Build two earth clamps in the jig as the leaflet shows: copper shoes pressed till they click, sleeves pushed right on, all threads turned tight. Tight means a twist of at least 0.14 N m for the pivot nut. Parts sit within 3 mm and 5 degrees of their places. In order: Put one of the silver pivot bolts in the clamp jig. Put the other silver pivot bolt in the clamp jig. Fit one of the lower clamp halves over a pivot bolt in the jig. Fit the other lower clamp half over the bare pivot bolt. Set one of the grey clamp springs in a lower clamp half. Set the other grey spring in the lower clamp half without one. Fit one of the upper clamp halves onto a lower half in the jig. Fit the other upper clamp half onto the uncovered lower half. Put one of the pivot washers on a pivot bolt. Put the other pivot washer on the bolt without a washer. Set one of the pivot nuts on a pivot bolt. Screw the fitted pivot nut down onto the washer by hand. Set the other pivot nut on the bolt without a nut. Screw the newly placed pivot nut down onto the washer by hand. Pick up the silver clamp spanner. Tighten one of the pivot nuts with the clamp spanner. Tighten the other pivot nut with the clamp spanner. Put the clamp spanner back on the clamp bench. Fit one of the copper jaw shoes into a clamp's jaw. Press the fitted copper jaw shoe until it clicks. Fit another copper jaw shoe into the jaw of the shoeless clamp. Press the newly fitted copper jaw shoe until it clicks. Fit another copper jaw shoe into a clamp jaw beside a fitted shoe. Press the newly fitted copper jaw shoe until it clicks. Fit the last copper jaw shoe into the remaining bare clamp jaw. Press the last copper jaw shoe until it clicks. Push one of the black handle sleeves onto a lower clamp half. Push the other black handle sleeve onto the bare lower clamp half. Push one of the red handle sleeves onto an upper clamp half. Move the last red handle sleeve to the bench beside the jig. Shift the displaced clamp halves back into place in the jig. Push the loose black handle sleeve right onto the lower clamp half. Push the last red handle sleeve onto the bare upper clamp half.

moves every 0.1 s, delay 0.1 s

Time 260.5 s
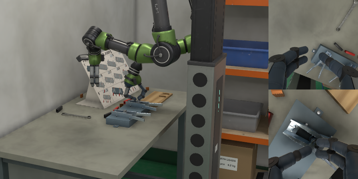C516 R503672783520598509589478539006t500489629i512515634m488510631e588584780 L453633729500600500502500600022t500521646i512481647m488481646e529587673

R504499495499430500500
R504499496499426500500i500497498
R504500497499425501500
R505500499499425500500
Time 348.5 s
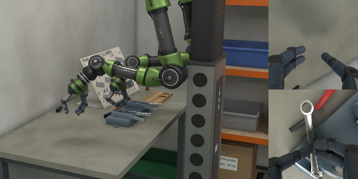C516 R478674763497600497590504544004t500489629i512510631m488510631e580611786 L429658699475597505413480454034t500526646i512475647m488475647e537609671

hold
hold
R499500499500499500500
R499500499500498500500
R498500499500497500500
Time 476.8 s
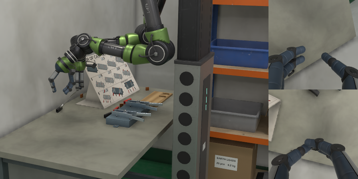C516 R431654769498600496503496400000t500489644i512492637m488515646e515585779 L415635705475597505413480454034t500526646i512475647m488475647e524586676

R511527496
R514525495
R517524494
R518523493
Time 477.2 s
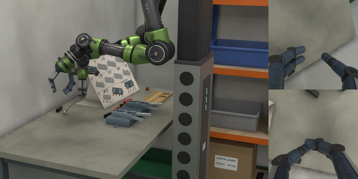C516 R435663767497600496503496400000t500489644i512492637m488515646e517586778 L415635705475597505413480454034t500526646i512475647m488475647e524586676

R518524494
R516524494
R514525495
R512526495
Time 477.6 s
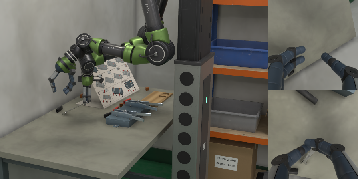C516 R440670765497600496503496400000t500489644i512492637m488515646e519586778 L415635705475597505413480454034t500526646i512475647m488475647e524586676

R511527496
R509527497
R508526498
R505523498
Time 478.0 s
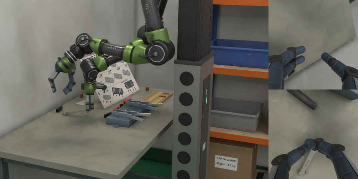C516 R443680764497600496503496400000t500489644i512492637m488515646e517586777 L415635705475597505413480454034t500526646i512475647m488475647e524586676

R504518499
R503513499
R502508500
R501504500
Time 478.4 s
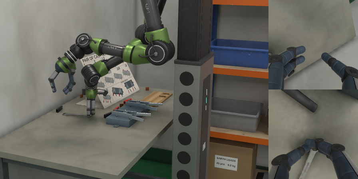C516 R444685764497600496503496400000t500489644i512492637m488515646e515585776 L415635705475597505413480454034t500526646i512475647m488475647e524586676

hold
R501500500
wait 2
Rt500512495i500498499m500478490
Rt500501500i500501500m500499500
Rt500498500i500502500m500501500
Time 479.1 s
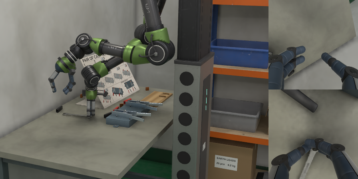C516 R444686764497600496503496400000t500489644i512492638m488517647e515585776 L415635705475597505413480455034t500526646i512475647m488475647e524586676

Rt500497500i500503500m500501500
Rt500495500i500504500m500502499
Rt500490501i500516504m500506499
Rt500488502i500524507m500509499
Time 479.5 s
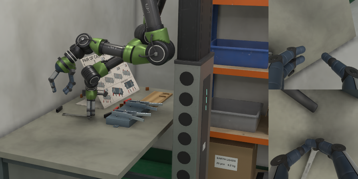C516 R444686764497600496503496400002t500487643i512493637m488520647e515585776 L415635705475597505413480454034t500526646i512475647m488475647e524586676

Ri500524508m500507500
Rt500493501i500518505m500501500
Rt500494501i500512503
Rt500494501
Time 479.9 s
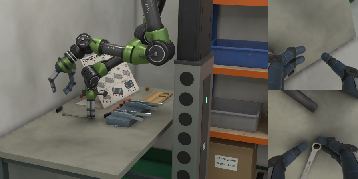C516 R444686764497600496503496400028t500477645i512519645m488526646e515585776 L415635705475597505413480454034t500526646i512475647m488475647e524586676

Rt500495502i500503501
hold
Rt500496502
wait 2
R502491502t500496501
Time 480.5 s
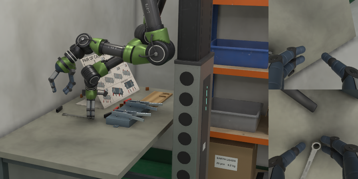C516 R444685763497600496503496400032t500475646i512524647m488525646e515585776 L415635705475597505413480454034t500526646i512475647m488475647e524586676

R503479504500501500500
R508462512500504500500t500499500
R514451521501508501500t500502499
R522448533501512501500t500503499
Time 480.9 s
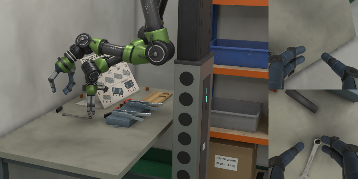C516 R446673768497600497497496400034t500473646i512524647m488525646e523588779 L415635705475597505413480455034t500526646i512475647m488475647e524586676

R526452541501516501500
R530466548501518501500
R532480552501520501500
R534492555501521501500
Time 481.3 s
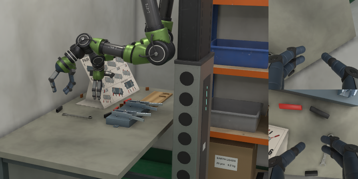C516 R456662784495600498476497403033t500474646i512524647m488525646e536590786 L415635705475597505413480455034t500526646i512475647m488475647e524586676

R535497555501521502500
R535499555502521502500
R535499554502521502500
R534499554501521502500
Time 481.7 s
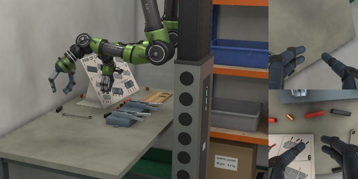C516 R466662800492600500456497410033t500474646i512524647m488525646e548590788 L415635705475597505413480455034t500526646i512475647m488475647e524586676

R534500554501520502500
R533500554501520503500
R532500551502520503500
R527500542501517502500
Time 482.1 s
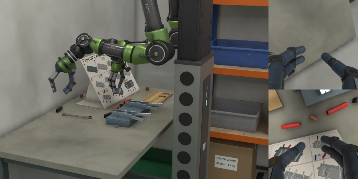C516 R478662819490599502436495424033t500474646i512524647m488525646e555590785 L415634705475597505413480455034t500526646i512475647m488475647e524586676

R520500532501512501500
R515500524501509500500
R514500522502508500500
R518500529502511500500
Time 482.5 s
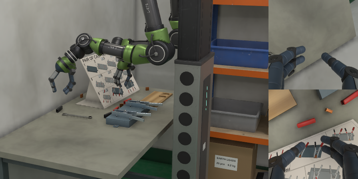C516 R484662829489599505426495433033t500474646i512524647m488525646e556590783 L415634705475597505413480455034t500526646i512475647m488475647e524586676

R524500538502515500500
R528499546502518500500
R531499550502520500500
R532500551502520500500
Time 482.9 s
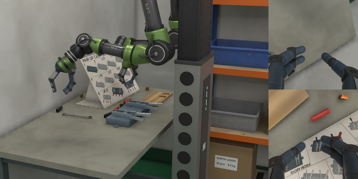C516 R494662845490599509413496451033t500474646i512524647m488525646e553590781 L415634705475597505413480455034t500526646i512475647m488475647e524586676

R532500551502520500500
R531500551502520500500
R531499552502520500500
R532500552503520500500
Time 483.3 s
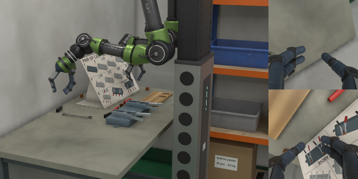C516 R505662863492599512404496472033t500474646i512524647m488525646e547590784 L415634705475597505413480455034t500526646i512475647m488475647e524586676

R532500551503520501500
R532502551503519501500
R531505550503519501500
R529515547503518501500
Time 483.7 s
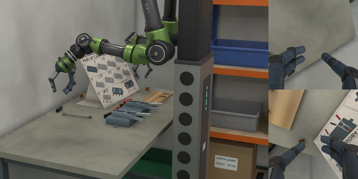C516 R515663878494599516400495492033t500474646i512524647m488525646e541590793 L415634705475597505413480455034t500526646i512475647m488475647e524586676

R525525540502516501500
R518528528502511501500
R511524515
R505515505
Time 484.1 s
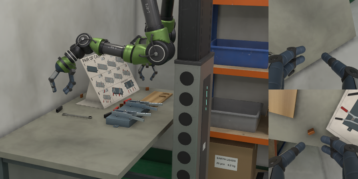C516 R522672889495598519400494507033t500474646i512524647m488525646e538589804 L415634705475597505413480455034t500526646i512475647m488475647e524586676

R502506501501501500500
hold
hold
hold
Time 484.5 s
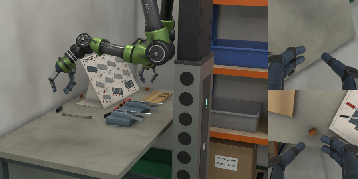C516 R522673890495598520400494507033t500474646i512524647m488525646e538589804 L415634705475597505413480455034t500526646i512475647m488475647e524586676

hold
hold
hold
R500499498
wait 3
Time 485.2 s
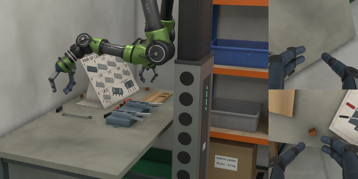C516 R522673889495598520400494507033t500474646i512524647m488525646e538589804 L415634705475597505413480455034t500526646i512475647m488475647e524586676

hold
R500505499500499500500
R499510498500498500500
R498516498500497500500
R498518499500497500500
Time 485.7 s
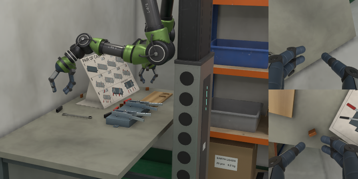C516 R522675889495598519400494506033t500474646i512524647m488525646e537589805 L415634705475597505413480455034t500526646i512475647m488475647e524586676

R499519499
R500516499
R500513499
R501509499
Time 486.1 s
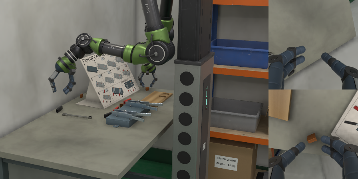C516 R521682889495598519400494504033t500474646i512524647m488525646e536588808 L415634705475597505413480455034t500526646i512475647m488475647e524586676

R501505499
hold
hold
Rt500505500i500496500m500497501
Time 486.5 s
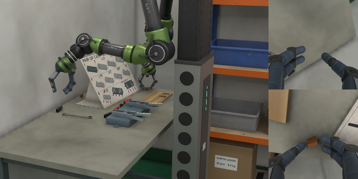C516 R521684889495598519400494504033t500474646i512524647m488525646e536588808 L415634705475597505413480455034t500526646i512475647m488475647e524586676

Ri500495500m500496501
Rt500505500i500495500m500496500
Rt500505500i500495500m500495500
Rt500505500i500495500m500494500
